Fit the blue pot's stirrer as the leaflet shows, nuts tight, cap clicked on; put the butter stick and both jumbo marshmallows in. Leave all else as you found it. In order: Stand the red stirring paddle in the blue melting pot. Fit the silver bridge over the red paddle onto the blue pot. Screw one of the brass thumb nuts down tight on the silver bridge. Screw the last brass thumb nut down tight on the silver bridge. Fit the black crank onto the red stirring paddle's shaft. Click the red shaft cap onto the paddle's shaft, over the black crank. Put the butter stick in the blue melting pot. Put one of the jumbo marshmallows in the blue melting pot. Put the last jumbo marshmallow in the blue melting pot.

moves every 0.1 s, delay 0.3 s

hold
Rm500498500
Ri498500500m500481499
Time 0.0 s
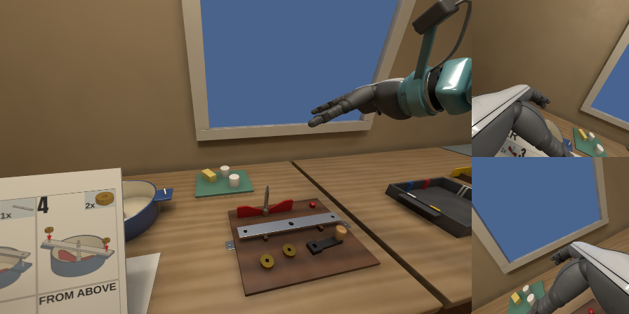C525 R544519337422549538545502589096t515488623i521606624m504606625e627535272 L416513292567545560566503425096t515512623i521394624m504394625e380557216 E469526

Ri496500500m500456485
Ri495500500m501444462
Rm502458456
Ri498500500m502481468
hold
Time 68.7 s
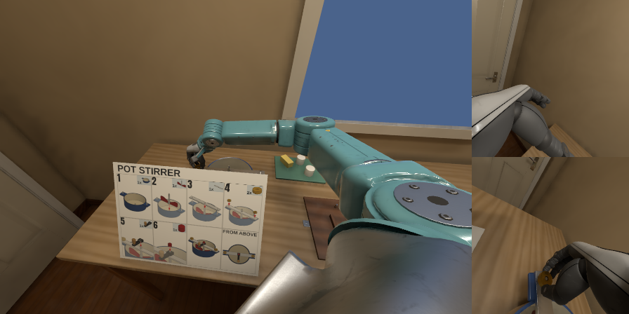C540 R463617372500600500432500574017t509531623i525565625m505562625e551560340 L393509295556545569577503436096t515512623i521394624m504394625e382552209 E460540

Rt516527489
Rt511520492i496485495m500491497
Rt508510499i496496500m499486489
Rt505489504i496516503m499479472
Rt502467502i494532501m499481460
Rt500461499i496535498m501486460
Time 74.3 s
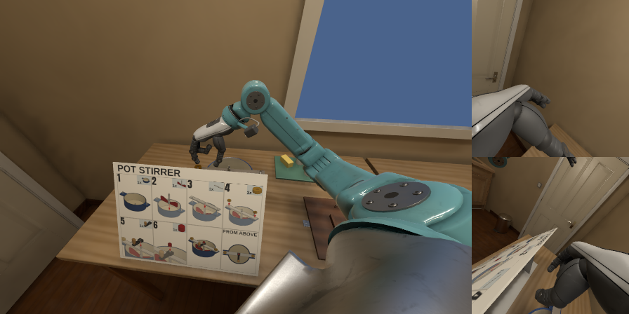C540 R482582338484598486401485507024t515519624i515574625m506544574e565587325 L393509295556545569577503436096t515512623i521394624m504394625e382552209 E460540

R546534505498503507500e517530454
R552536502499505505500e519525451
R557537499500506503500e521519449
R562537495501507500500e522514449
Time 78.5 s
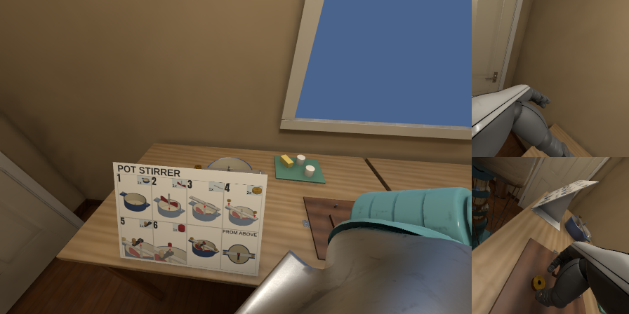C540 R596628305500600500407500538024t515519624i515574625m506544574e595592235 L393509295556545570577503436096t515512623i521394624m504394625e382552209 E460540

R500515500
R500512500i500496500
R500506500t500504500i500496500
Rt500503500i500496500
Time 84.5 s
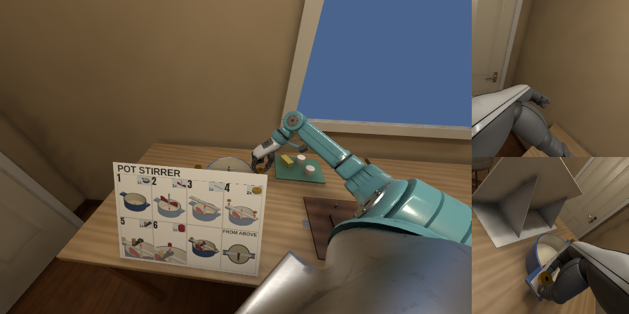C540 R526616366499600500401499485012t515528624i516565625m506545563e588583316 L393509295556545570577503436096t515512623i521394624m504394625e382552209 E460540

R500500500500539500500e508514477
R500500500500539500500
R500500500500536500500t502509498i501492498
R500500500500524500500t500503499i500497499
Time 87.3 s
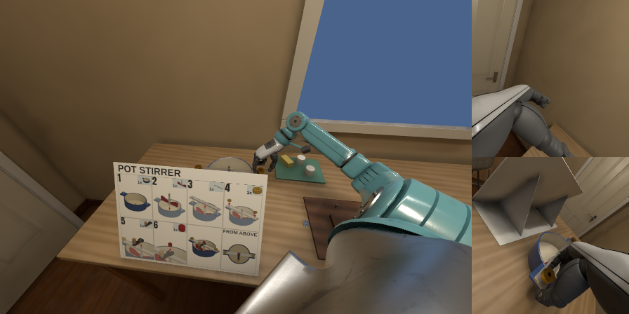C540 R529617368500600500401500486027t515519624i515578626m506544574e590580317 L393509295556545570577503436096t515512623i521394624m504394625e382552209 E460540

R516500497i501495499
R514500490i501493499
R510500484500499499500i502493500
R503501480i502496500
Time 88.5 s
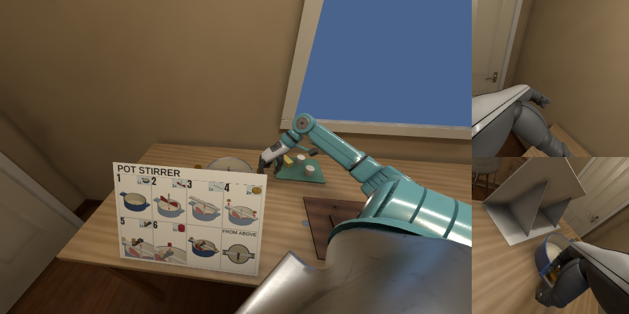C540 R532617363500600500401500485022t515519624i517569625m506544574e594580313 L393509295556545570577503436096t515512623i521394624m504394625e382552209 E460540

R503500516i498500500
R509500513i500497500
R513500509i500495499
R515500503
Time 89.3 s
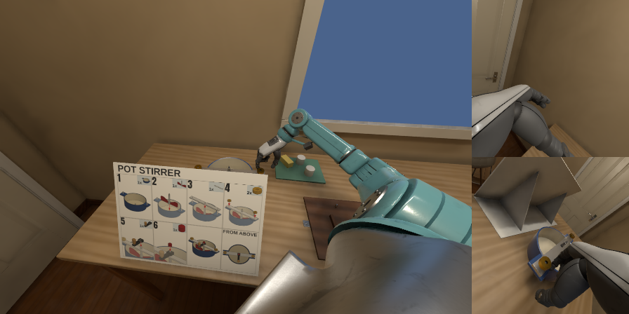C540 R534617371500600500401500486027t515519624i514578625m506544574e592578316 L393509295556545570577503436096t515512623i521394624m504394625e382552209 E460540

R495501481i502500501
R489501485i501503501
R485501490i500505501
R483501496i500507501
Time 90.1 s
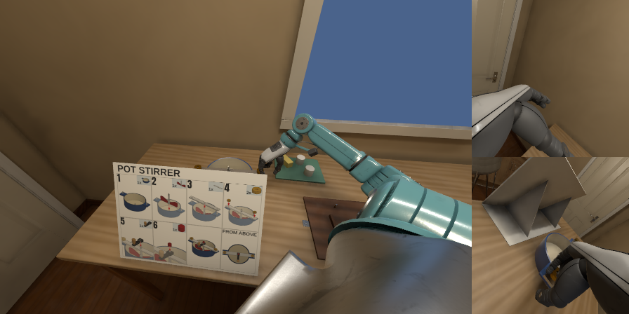C540 R532617363500600500401500485022t515519624i517569625m506544574e594580313 L393509295556545570577503436096t515512623i521394624m504394625e382552209 E460540

R503500516i498500500
R508500513i499498500
R512500509i499496500
R515500503i500495500
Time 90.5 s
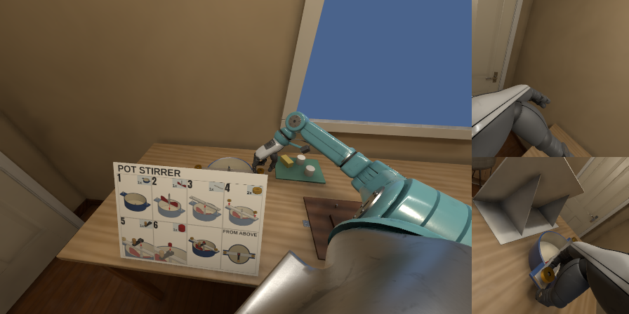C540 R529617368500600500401500485027t515519624i515579625m506544574e590579317 L393509295556545570577503436096t515512623i521394624m504394625e382552209 E460540

R517500497
R514500490i502494499
R509500485
R502500481i502497500
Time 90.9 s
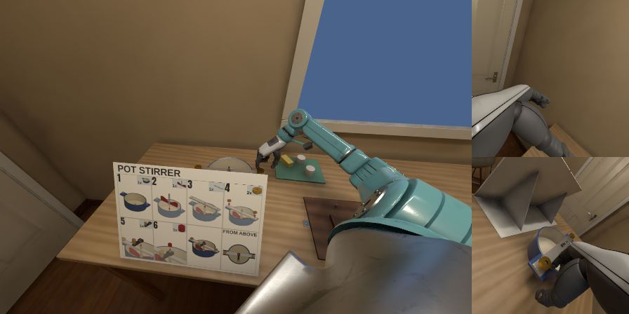C540 R535617371500600500401500486026t515519624i514577626m506544574e592578316 L393509295556545570577503436096t515512623i521394624m504394625e382552209 E460540

R496501481
R489502485i501503501
R485502489i500505501
R485501491i500507501
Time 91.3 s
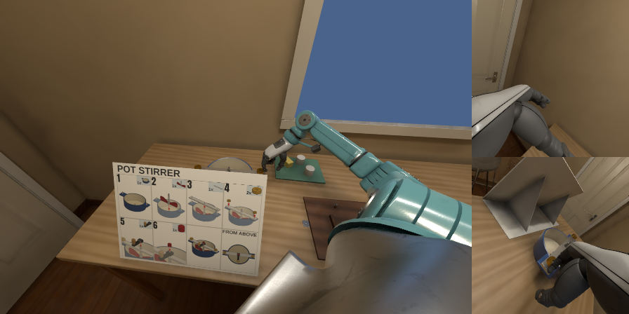C540 R537617366500600501401500486022t515519624i515569625m506544574e596579312 L393509295556545570577503436096t515512623i521394624m504394625e382552209 E460540

R487500492i499508501
R492500495i499506500
Ri499501500
R500500499
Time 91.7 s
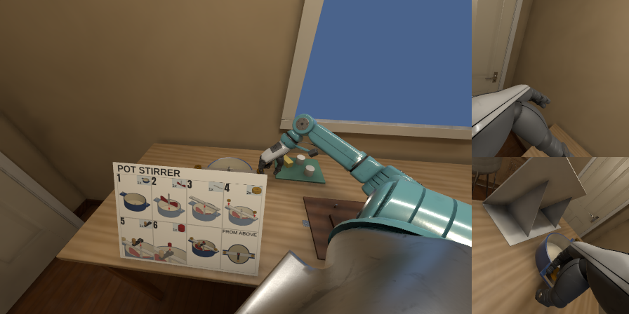C540 R532617361500600500401500486024t515519624i516573626m506544574e596580311 L393509295556545570577503436096t515512623i521394624m504394625e382552209 E460540

Ri500498500
hold
R497500502
R491500506
R488500511
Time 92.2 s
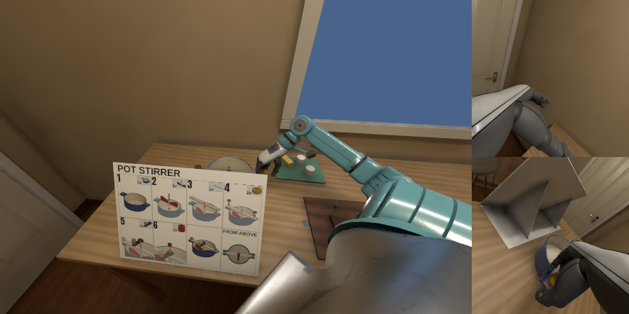C540 R531617360500600500401500486025t515519624i515575626m506544574e596580311 L393509295556545570577503436096t515512623i521394624m504394625e382552209 E460540

R489500514
R493500512
R497500506
R499500502
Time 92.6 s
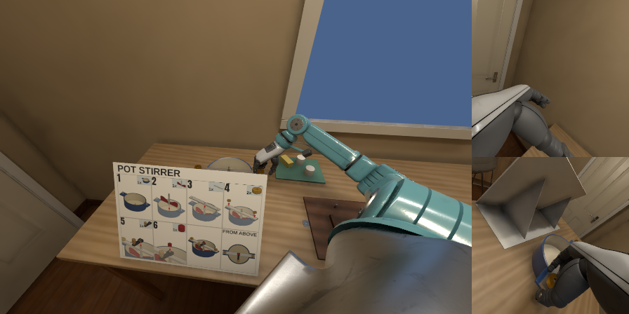C540 R528617364500600500401500486025t515519624i515575626m506544574e592580315 L393509295556545570577503436096t515512623i521394624m504394625e382552209 E460540

R500500500
hold
R501500500
R504500501
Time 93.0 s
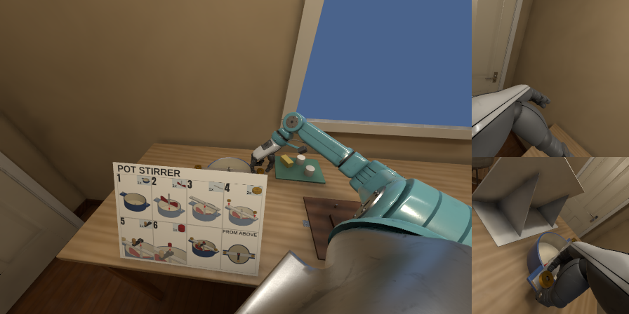C540 R526617366500600500401500486025t515519624i515575626m506544574e590580316 L393509295556545570577503436096t515512623i521394624m504394625e382552209 E460540

R508500502
R508501507
R506501512
R509500514
R513500511i500496499
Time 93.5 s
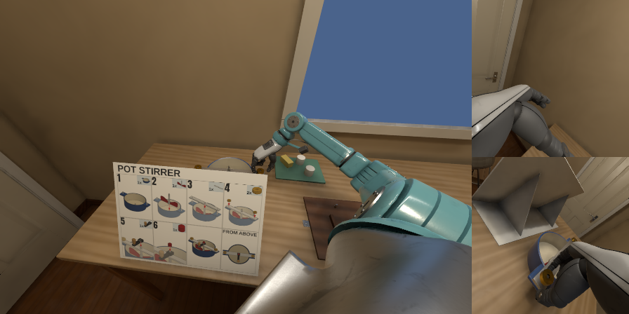C540 R528617367500600500401500486026t515519624i515576626m506544574e591579316 L393509295556545570577503436096t515512623i521394624m504394625e382552209 E460540

R516500505i500495499
R517500498i501495499
R515500491i501495500
R511500485i501495500
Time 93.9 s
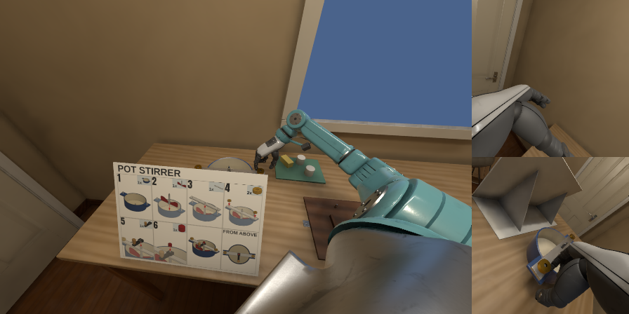C540 R532617371500600500401500486026t515519624i515577625m506544574e591578317 L393509295556545570577503436096t515512623i521394624m504394625e382552209 E460540

R503501481i501497500
R496502481i501500500
R490502484i501503501
R486501489i501506501
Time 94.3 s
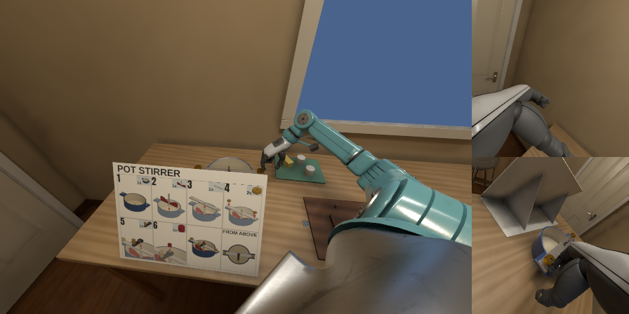C540 R538617368500600501401500486023t515519624i515570625m506544574e595578313 L393509295556545569577503436096t515512623i521394624m504394625e382552209 E460540

R483501495i500508501
R482501502i499509501
R485500509i499508501
R490499515i498507501
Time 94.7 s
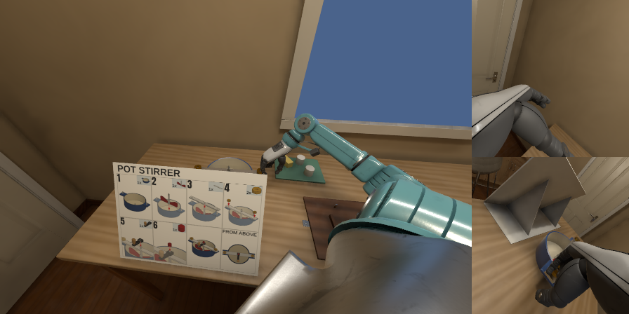C540 R534617363500600500401500486022t515519624i517568625m506544574e595579312 L393509295556545570577503436096t515512623i521394624m504394625e382552209 E460540

R496500517
R502500517
R507500513i499498500
R512500510i499496499
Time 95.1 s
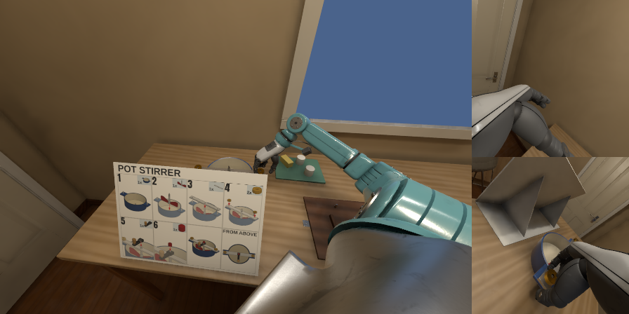C540 R529617366500600500401500485027t515519624i516579626m506544574e591579316 L393509295556545570577503436096t515512623i521394624m504394625e382552209 E460540

R515500504i500496499
R516500499i501495499
R514501491i501495500
R510500486i501497500
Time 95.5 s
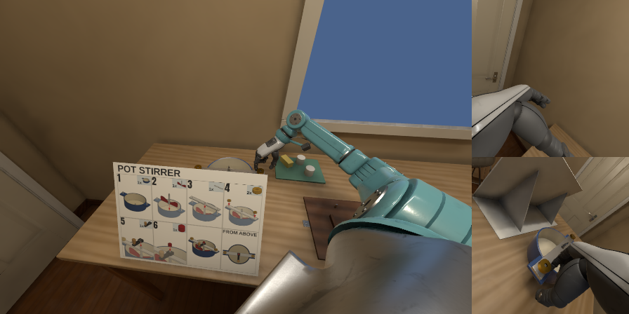C540 R533617371500600500401500486027t515519624i514579626m506544574e591578317 L393509295556545570577503436096t515512623i521394624m504394625e382552209 E460540

R504501482i502497500
R497501481
R490501484i501502501
R485501489i500505501
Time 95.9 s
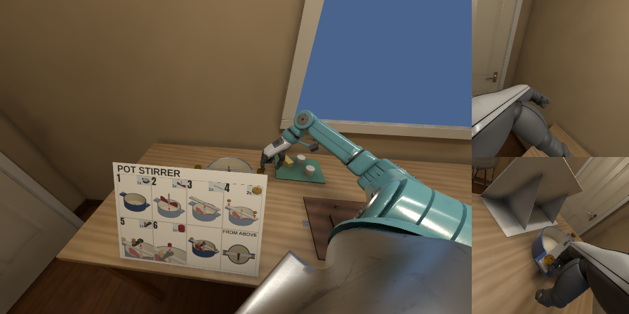C540 R538617368500600501401500486024t515519624i514572625m506544574e595578313 L393509295556545569577503436096t515512623i521394624m504394625e382552209 E460540

R483501495
R482501501i499508501
R482500503i499508501
R484500504i499508500
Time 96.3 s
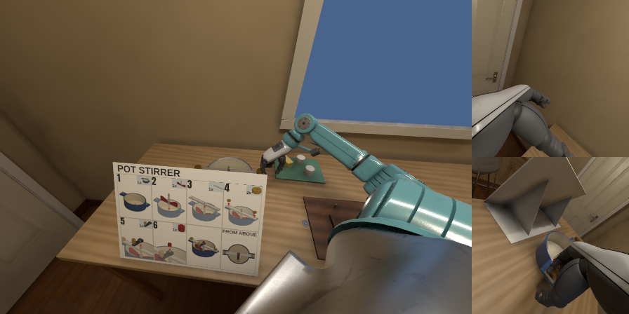C540 R534617363500600500401500486022t515519624i516569625m506544574e596579312 L393509295556545570577503436096t515512623i521394624m504394625e382552209 E460540

R489500507i499505500
R493500510i499500500
hold
R499500503i500497500
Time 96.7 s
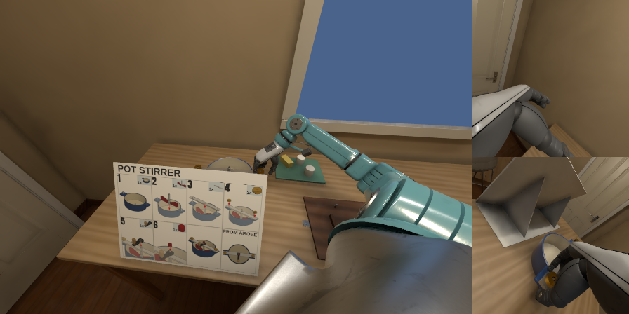C540 R528617364500600500401500486026t515519624i516577626m506544574e592579315 L393509295556545570577503436096t515512623i521394624m504394625e382552209 E460540

Ri500497500
hold
hold
Rt500499500i500501500m500500501
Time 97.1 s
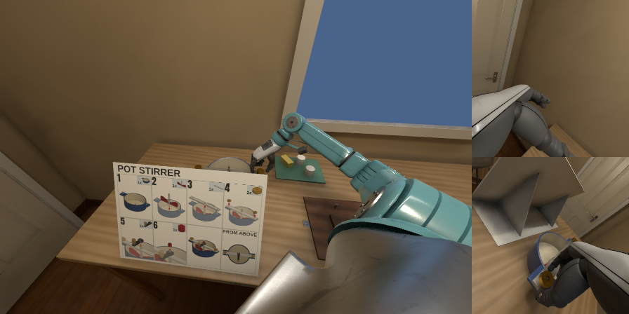C540 R527617366500600500401500486026t515519624i515576626m506544574e591579316 L393509295556545570577503436096t515512623i521394624m504394625e382552209 E460540

Rt500493501i501509501m499501509
Rt500482502i503520501m498514535
Rt501474500i507526500m499542548
Rt501476498i504520498m500554540
Ri506513498m502545517
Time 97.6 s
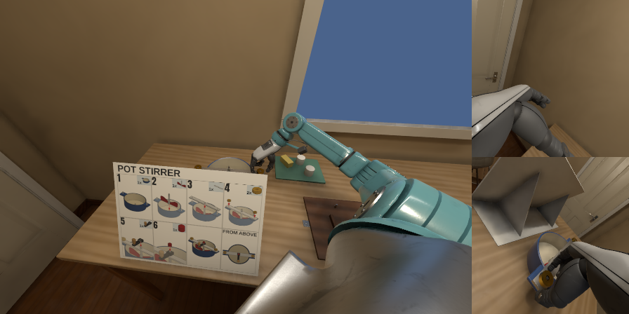C540 R527617366500600500401500486037t514512626i516584627m506544587e591579316 L393509295556545570577503436096t515512623i521394624m504394625e382552209 E460540

Rm502536507
Rm501516499
Rm500511499
Rt500508501i500495501m500494500
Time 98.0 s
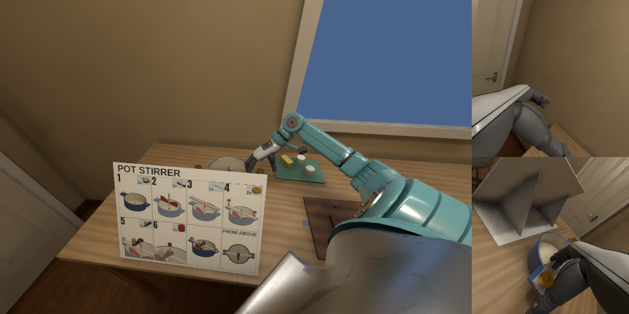C540 R527617366500600500401500486096t516489623i523605625m506598626e591579316 L393509295556545570577503436096t515512623i521394624m504394625e382552209 E460540

R499499500t500514501i500490501m500488500
R499498500t500508501i500496500m500495500
Rt499506500m500496500
Rt499506500i500499499m500495500
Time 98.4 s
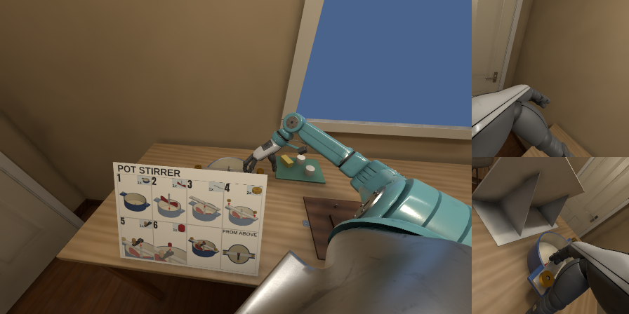C540 R526617366500600500401500486088t516495624i523599627m506599625e591579316 L393509295556545570577503436096t515512623i521394624m504394625e382552209 E460540

Rt500505500i500496500m500495500
Rt500506500i500495500m500495500
Rt500505500i500495500m500495500
Rt500505500i500496500m500495500
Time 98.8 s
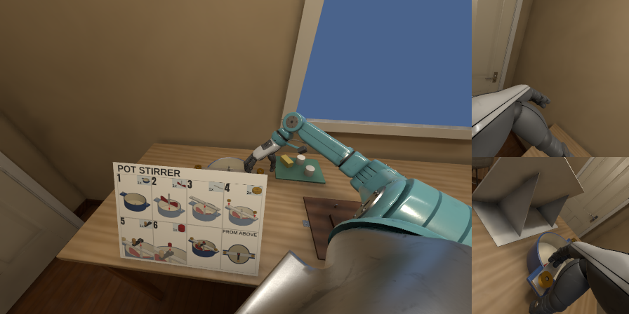C540 R526617366500600500401500486076t515503624i523595625m506593625e591579317 L393509295556545570577503436096t515512623i521394624m504394625e382552209 E460540

Rt500504500i500495500m500495500
Rt500504500i500495500m500495500
Rt500504500i500495500m500495500
Rt500504500i500495500m500495500
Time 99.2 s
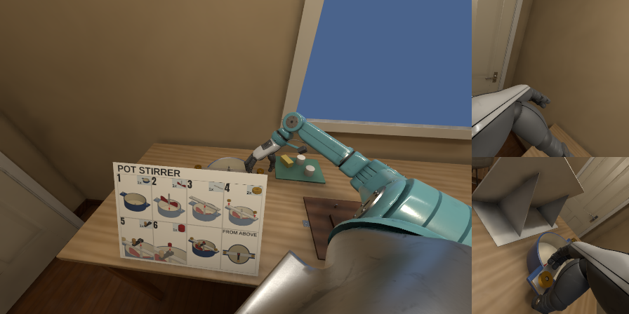C540 R526617366500600500401500486065t515509624i523590625m506588625e591579317 L393509295556545570577503436096t515512623i521394624m504394625e382552209 E460540

Rt500504500i500495500m500495500
Rt500504500i500495500m500495500
Ri500495500m500495500
Rt500503500i500495500m500495500
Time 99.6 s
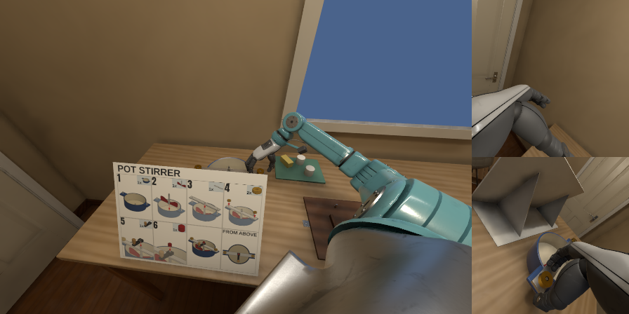C540 R526617366500600500401500486055t515513624i523584625m506582625e591579317 L393509295556545570577503436096t515512623i521394624m504394625e382552209 E460540

Rt500503500i500495500m500495500
Rt500504500i500495500m500495500
Rt500504500i500495500m500495500
Rt500504500i500495500m500495500
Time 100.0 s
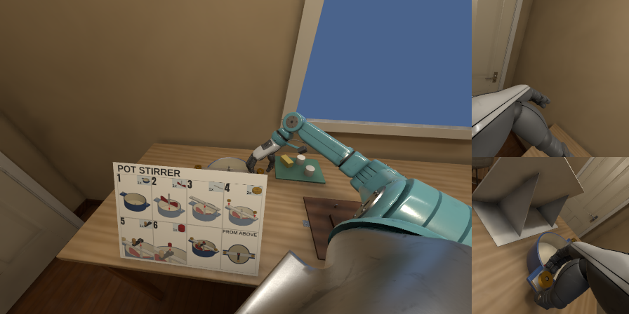C540 R526617366500600500401500486045t515517624i523578625m506576625e591579317 L393509295556545570577503436096t515512623i521394624m504394625e382552209 E460540

Rt500504500i500495500m500495500
Rt500504500i500495500m500495500
Rt500504500i500495500m500495500
Rt500504500i500495500m500495500
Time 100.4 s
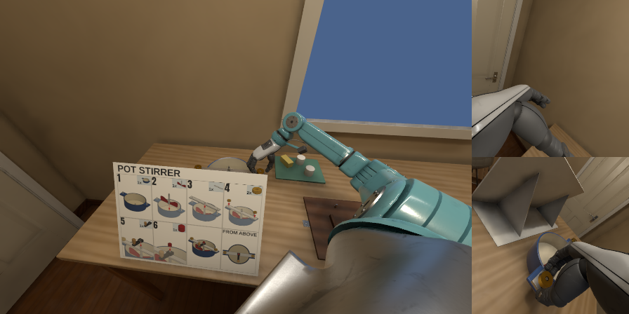C540 R526617366500600500401500486034t515521624i523572625m506570625e591579317 L393509295556545570577503436096t515512623i521394624m504394625e382552209 E460540

Rt500504500i500495500m500495500
Rt500505500i500495500m500500499
Rt500502499i500498499m500498499
Rt501514496i499493498m500492497
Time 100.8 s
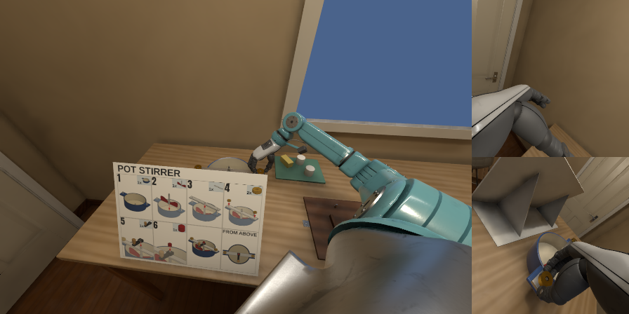C540 R526617366500600500401500486025t515525624i523566626m506565626e591579317 L393509295556545570577503436096t515512623i521394624m504394625e382552209 E460540

Rt502522493i499489496m499487495
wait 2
R500500500500506500500i498490497
R500500500500520500500
R500500501500532500500
